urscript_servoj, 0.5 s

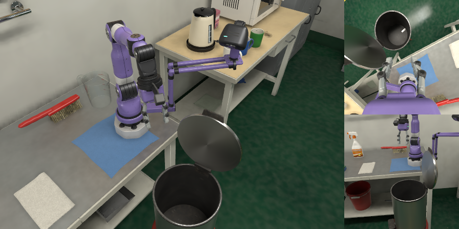R joints -22 -11 95 -2 81 6, 260 108 1088, 24 10 -97, 31 -95 -2, 44. Camera 813 108 1645, -72 6 -69, 8 100 0
servoj([-0.3845, -0.1871, 1.6569, -0.0285, 1.4085, 0.1027])
rq_move(119)

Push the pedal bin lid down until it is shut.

servoj([-0.6495, -0.1445, 1.6245, -0.2063, 1.2765, 0.2420])
